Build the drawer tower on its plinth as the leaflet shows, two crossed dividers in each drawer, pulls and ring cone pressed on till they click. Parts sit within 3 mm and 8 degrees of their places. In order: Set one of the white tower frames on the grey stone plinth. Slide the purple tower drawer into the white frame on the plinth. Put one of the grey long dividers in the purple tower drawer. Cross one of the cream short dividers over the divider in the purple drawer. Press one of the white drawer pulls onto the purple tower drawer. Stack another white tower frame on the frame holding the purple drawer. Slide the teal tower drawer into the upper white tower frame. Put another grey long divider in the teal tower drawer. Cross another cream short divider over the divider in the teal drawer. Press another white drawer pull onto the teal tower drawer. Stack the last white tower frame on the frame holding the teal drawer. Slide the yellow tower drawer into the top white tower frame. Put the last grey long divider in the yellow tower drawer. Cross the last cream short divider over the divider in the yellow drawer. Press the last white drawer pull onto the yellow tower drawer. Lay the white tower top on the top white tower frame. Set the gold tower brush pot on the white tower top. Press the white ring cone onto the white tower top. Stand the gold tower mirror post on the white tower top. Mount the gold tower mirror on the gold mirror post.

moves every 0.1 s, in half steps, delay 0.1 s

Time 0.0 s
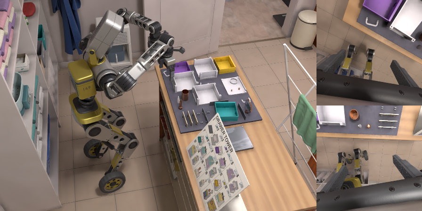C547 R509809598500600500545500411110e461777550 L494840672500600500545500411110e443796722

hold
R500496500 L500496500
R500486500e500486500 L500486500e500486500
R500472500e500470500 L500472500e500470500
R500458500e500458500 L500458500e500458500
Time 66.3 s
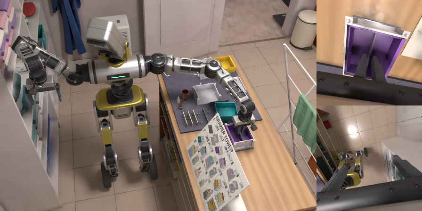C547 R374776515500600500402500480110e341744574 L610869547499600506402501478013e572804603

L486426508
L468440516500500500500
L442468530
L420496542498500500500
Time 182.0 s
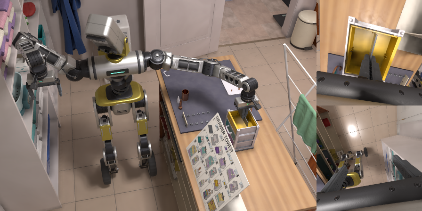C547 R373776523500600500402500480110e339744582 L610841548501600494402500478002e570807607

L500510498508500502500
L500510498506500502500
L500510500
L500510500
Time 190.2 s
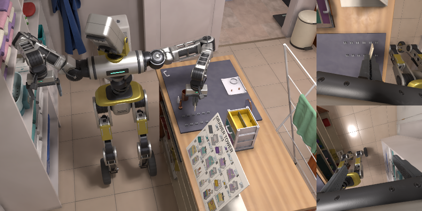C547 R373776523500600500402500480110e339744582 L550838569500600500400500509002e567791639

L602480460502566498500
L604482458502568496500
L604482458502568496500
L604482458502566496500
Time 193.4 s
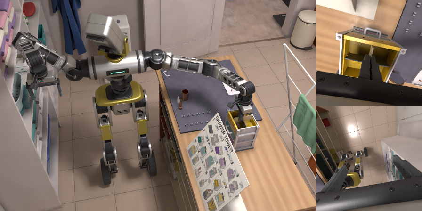C547 R373776523500600500402500480110e339744582 L606842547500600500478500598002e569806606

hold
L500500500
L500502498
L500504498
L500508500
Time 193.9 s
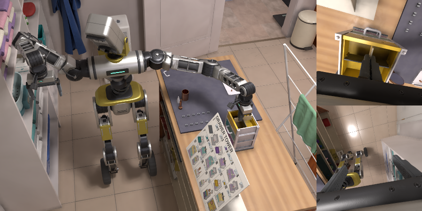C547 R373776523500600500402500480110e339744582 L606843547500600500478500598002e569806606

L500510502
L500510502
L500510500
L500510500
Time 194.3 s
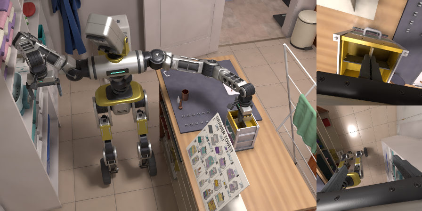C547 R373776523500600500402500480110e339744582 L606845547500600500478500598002e569807606

L500508500
L500508500
L500510500
L500510500
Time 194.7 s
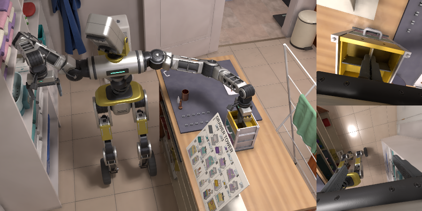C547 R373776523500600500402500480110e339744582 L606847547500600500478500598002e569807607

hold
hold
L500502500500500500511
hold
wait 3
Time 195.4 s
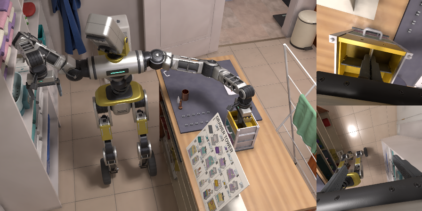C547 R373776523500600500402500480110e339744582 L606848547500600500478500598002e569807607

hold
hold
hold
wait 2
L500480500
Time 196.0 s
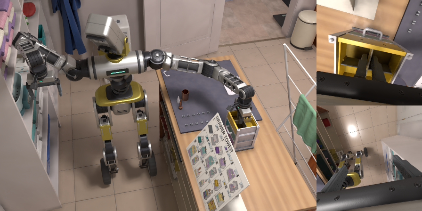C547 R373776523500600500402500480110e339744582 L606848547500600500478500598013e569807607

L500458500
L500438500
L496432504500500500540
L480444516500500500540
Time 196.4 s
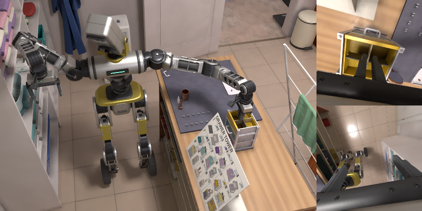C547 R373776523500600500402500480110e339744582 L606838547500600500478500598013e569806605

L462464530500500500540
L442484548500498500526
L424496560
L412500564500498502500
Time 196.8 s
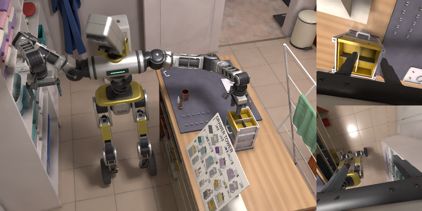C547 R373776523500600500402500480110e339744582 L597832554501600500478500597069e570803614

L406500562500496504500
L402500556500494506500
L398500548500492506500e480464570
L392502538500490508500e482478552
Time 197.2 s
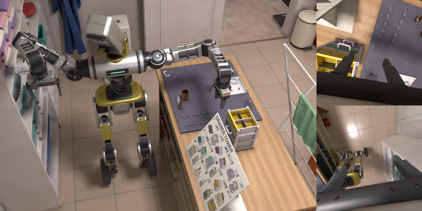C547 R373776523500600500402500480110e339744582 L577832567499600500474500597068e568793635

L390502526498488508500
L388502516498486508500
L388500508498484508500
L390500504498484508500
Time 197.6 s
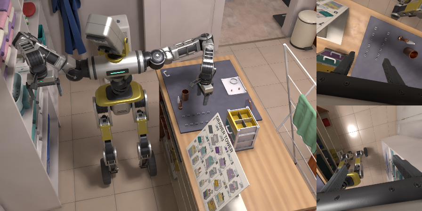C547 R373776523500600500402500480110e339744582 L554832572496600498466500594068e565789644

L398504502498484508500
L420518500498488508500
L446534500498492506500
L474540500
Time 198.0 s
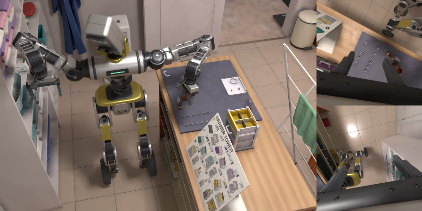C547 R373776523500600500402500480110e339744582 L535834573492600496457500590068e566790641

L492538500
L498522500
L500508500
hold
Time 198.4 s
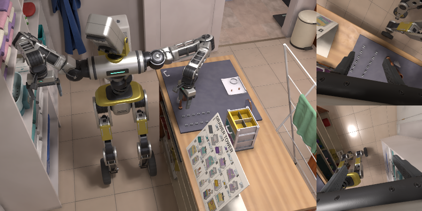C547 R373776523500600500402500480110e339744582 L533840573491599496456500590068e566790642

hold
B499500500
B495500500
B487500500
B478500500
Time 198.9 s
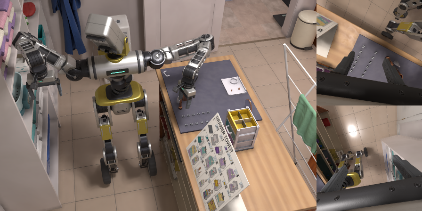C547 R373776524500600500402500480110e339744583 L533841574491599496456500590068e566790643

B469500500
B460500500
B452500500
B446500500
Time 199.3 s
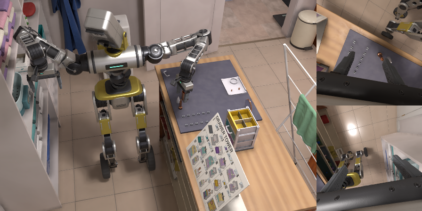C547 R370776538500600500402500480110e337744595 L530841588491599496456500590068e563790655

B440500500
B436500500
B432500500
B430500500
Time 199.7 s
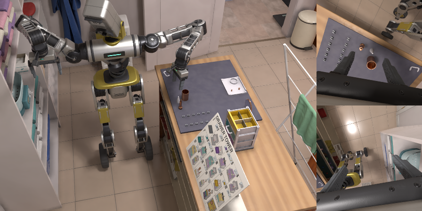C547 R365776563500600500402500480110e332744619 L525840613491599496456500590068e558790679

B429500500
B429500500
B431500500
B434500500
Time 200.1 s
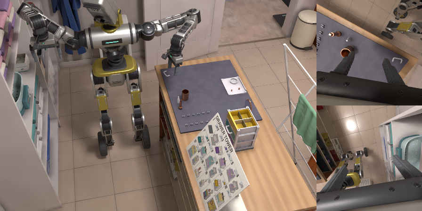C547 R359776593500600500402500480110e325744649 L519840643491599495456500590068e552790709

B438500500
B442500499
B448500499
B456500500
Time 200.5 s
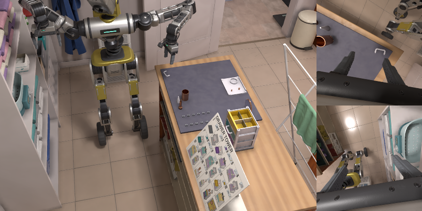C547 R353776619500600500402500480110e320744675 L513840669491599495456500590068e547790735

B464500501
B472500500
B481500500
B490500500
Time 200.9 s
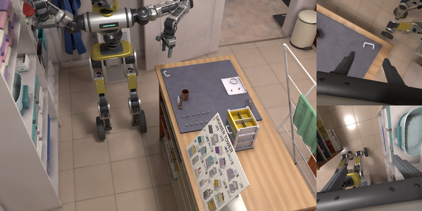C547 R350776633500600500402500480110e317744691 L511840683491599495456500590068e544790751

hold
hold
hold
hold
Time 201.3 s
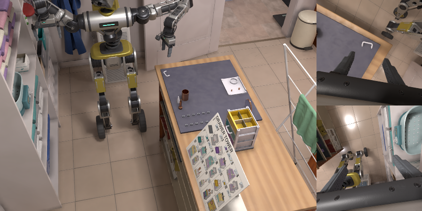C547 R350776634500600500402500480110e316744694 L510840684491599495456500590068e543790753

L500502500
L500518498
L498538496
L498560496
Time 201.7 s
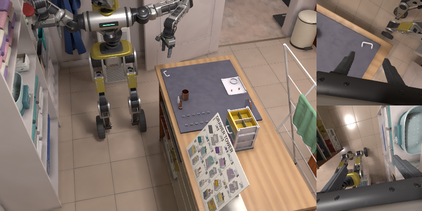C547 R350776634500600500402500480110e316744694 L510843684491599496456500590068e543790753

L498578494
L498580494
L498576496
L500570498
